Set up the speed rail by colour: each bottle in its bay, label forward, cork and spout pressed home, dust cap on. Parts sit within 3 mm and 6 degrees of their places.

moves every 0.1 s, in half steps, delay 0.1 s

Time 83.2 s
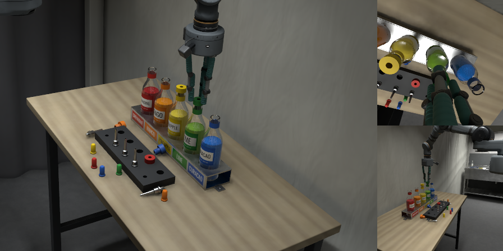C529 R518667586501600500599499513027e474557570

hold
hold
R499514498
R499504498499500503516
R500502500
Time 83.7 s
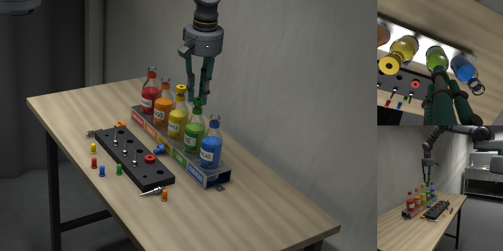C529 R518667586501600500599499513027e474557570

hold
hold
hold
hold
R500496500
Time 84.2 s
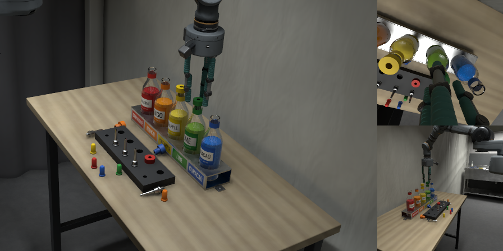C529 R518667586500600500599500513043e474557570

R499482498
R492466496
R469464487
R443476478500502500500
R428510472500504500500
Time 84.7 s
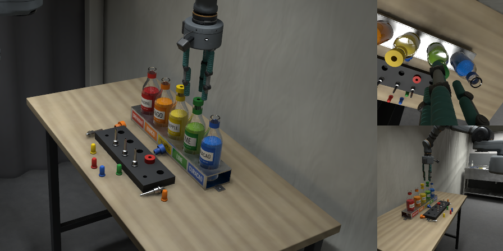C529 R514661584500600500599500513043e470547569

R426546471501506502500
R431572473
R440584475499504503500
R445590479498504501500
R452590481500504500500
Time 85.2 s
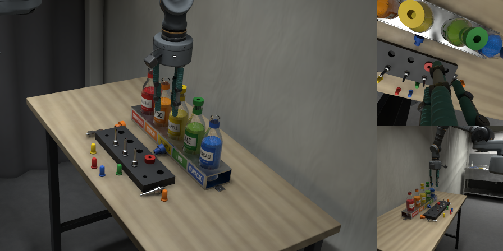C529 R495677576500600500600500508043e472551569

R464590486500504500500
R476586489500504500500
R486568494500504500500
R493548498
R498522501
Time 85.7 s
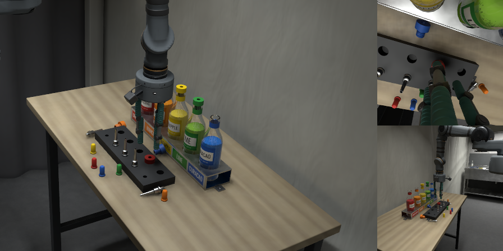C529 R488699573499600500600501504043e477568570

hold
hold
hold
hold
R500506500
R501514502
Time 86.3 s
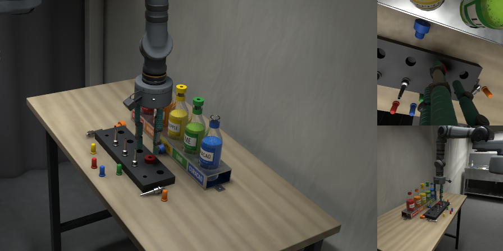C529 R487701573500600500600500505043e478569570

R501530502
R501542502
R500540500
R500528500
R500516500
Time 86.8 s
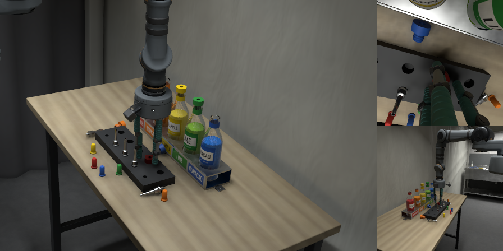C529 R488710574499600500600501505043e479578570

R500506500
hold
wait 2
R500500500500500500475
hold
hold
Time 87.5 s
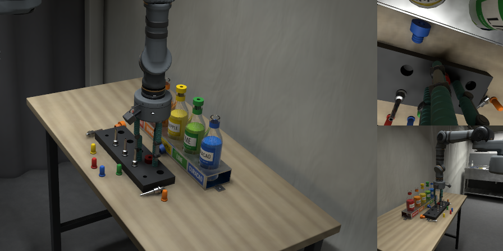C529 R488711574500600500600500505040e479579570

hold
hold
hold
hold
hold
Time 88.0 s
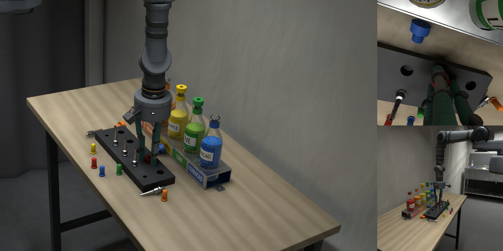C529 R488711574500600500600500505027e479579570

hold
hold
R500484500
R500464500
R499442504
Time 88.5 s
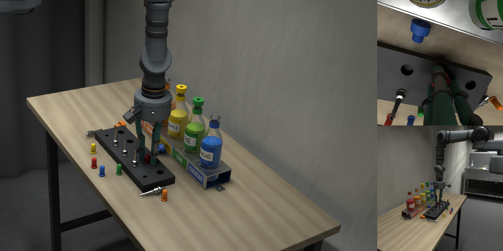C529 R488708574500600500600500505027e479575570

R499422511
R499414523
R497414539
R496418554
R495426564
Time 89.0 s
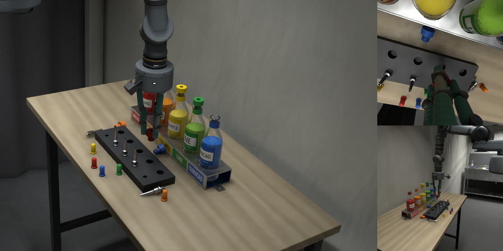C529 R487686580500600500600500504027e471554575

R494436575
R495444583
R496452589
R495456592
R494458590
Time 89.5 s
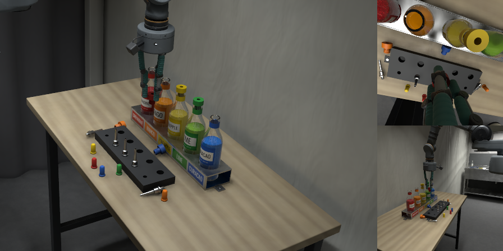C529 R486670602500600499600500504027e459546588

R494458590502500499500
R495460592
R495462592
R496468587
R496478581
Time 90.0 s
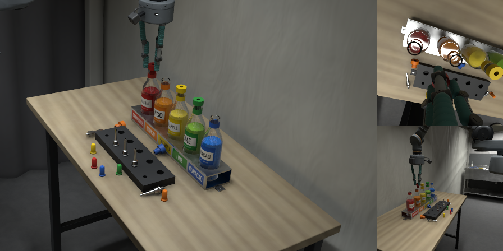C529 R484659627500600500600500504027e451546600

R498494559
R499506538
R499506517
R499502504
hold
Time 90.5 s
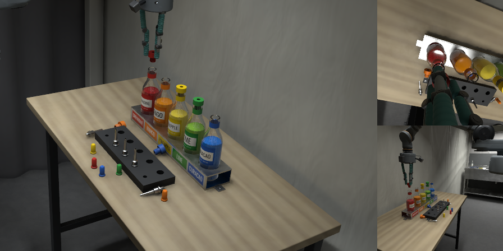C529 R484658639500600500600500504027e449550605

hold
R502512499
R501524497
R499528498
R500524500
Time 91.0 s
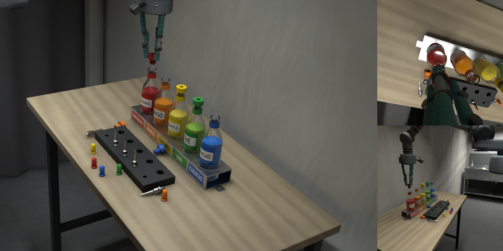C529 R484661638500600500600500504027e450553605

R500522500
R500522500
R500522500
R500520500
R500518500
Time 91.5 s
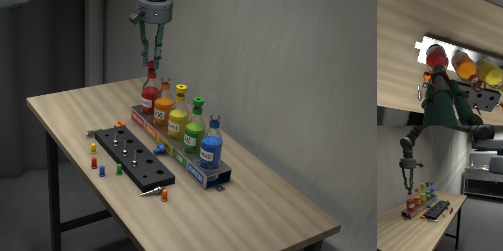C529 R484668638500600500600500504027e451557607

R500516500
R500522500
R500526500
hold
hold
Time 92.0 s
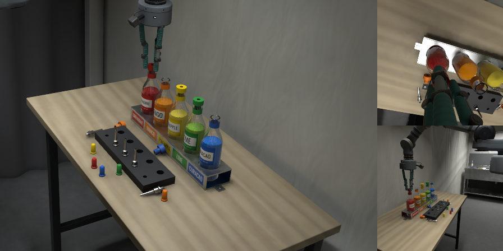C529 R484668638501600500600499504027e452557607

R500512500
R500502500498500501516
R500500500
hold
hold
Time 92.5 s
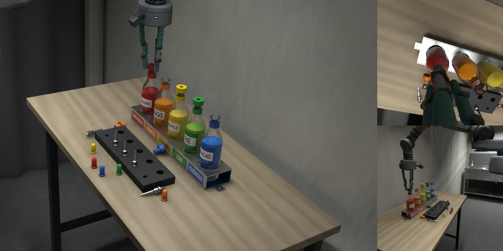C529 R484669639500600500600500504039e451557607

R499496498
R500482500
R499466496501498502500
R487450477501492502500
R474448456500486500470
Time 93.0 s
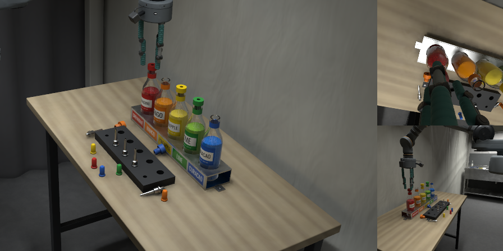C529 R483663638500600500600500506043e450550604

R463478440500478500500
R459522435498474501500
R467564449498474501500
R483590472498474501500
R491602486498474501500
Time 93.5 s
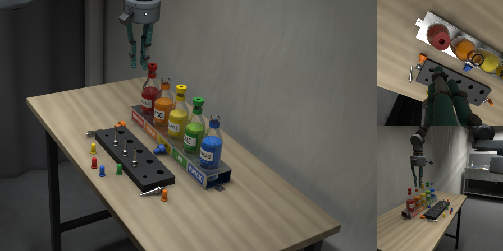C529 R474667623500600500596500528015e450547601

R496602495500474500500
R497598499500474500500
R499588498500474500500
R501568502502480499500
R501546502502488499500
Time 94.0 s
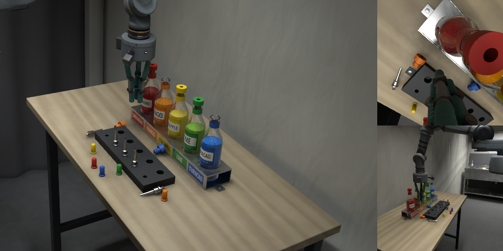C529 R473694622499600499586501550013e457567606

R500522500
hold
hold
R499516498
R501532496
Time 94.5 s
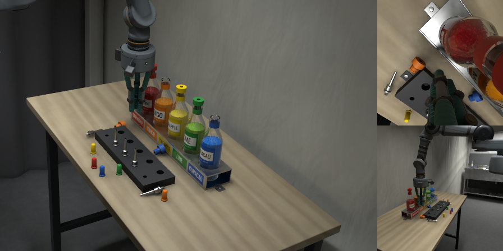C529 R473698622500600500584500554013e457571606

R501540497
R500540500
R500540500
R500540500
R500536500
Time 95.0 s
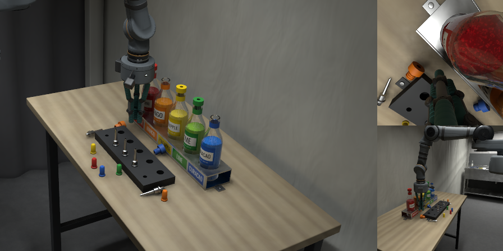C529 R473710622499600500585501553013e458582607

R500532500
R501524502
R498516501
R493508504
R490502509
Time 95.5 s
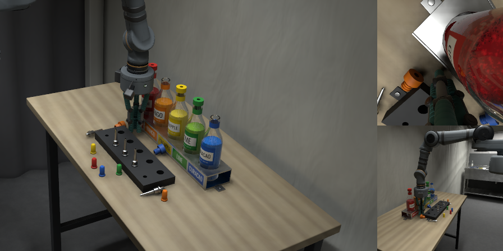C529 R473717622499600500585501553013e458588607

R486500515
R485500519
R484500522
R484500522500498500500
R484500522
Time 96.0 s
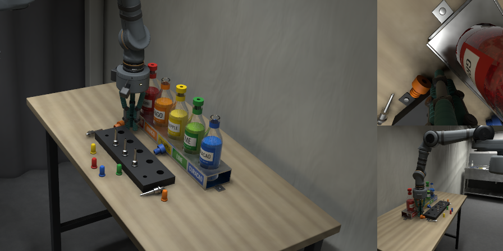C529 R469717626500600500584500554013e454588611

R485500519
R486500517
R489500512
hold
R499496498
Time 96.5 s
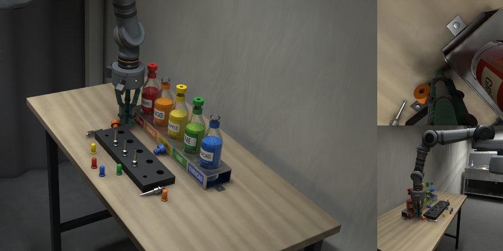C529 R465717631500600500584500554013e451588614

R503484495
R501472497
R500464500
R501462502
R500474500
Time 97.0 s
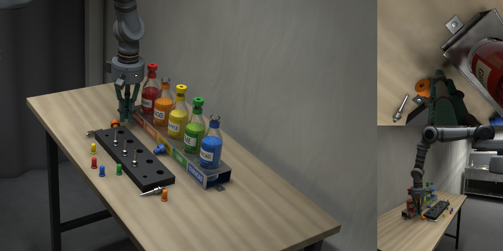C529 R466710630500600500584500554013e452580613

R500492500
hold
hold
R496488499500496500540
R491476499500492500540
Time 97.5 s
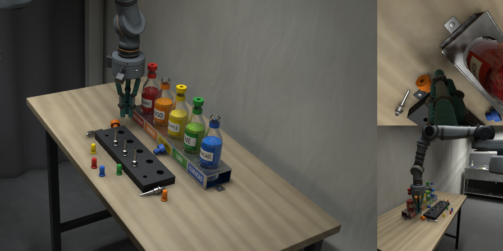C529 R466708630500600500584500554013e452578613

R485472500500488500540
R477474501500486500540
R475476501500486500540
R473476502500486500534
R473478500498486501500
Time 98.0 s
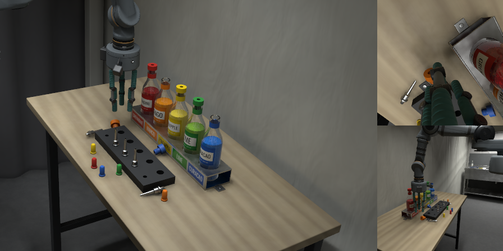C529 R460700630500600500577500564047e448570615

R475482501498490501500
R485490500500496500500
hold
hold
hold
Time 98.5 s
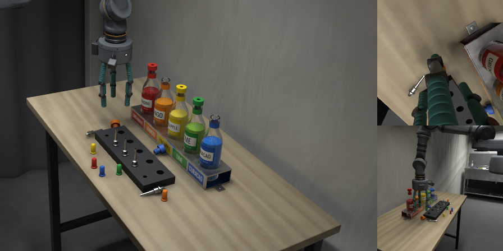C529 R456697630500600500573500569068e446567616

R502518499500502500482
R501536497
R501546497500502500500
R500546500
R500544500
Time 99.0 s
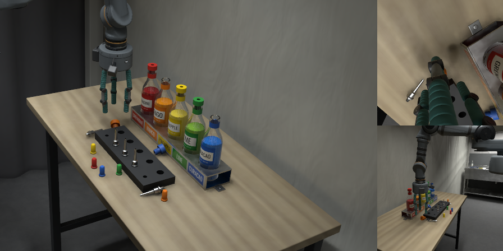C529 R456705630500600500574500568051e447576617

R500538500
R500532500
R500526500
R500520500
R500514500
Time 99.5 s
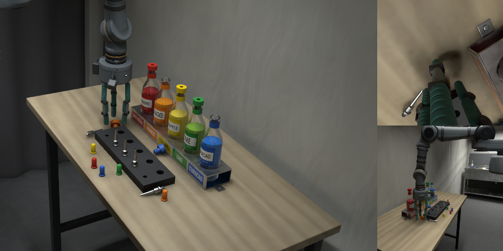C529 R456714630500600500574500568050e447584617

R500508500
R501504502
R500502500
hold
hold
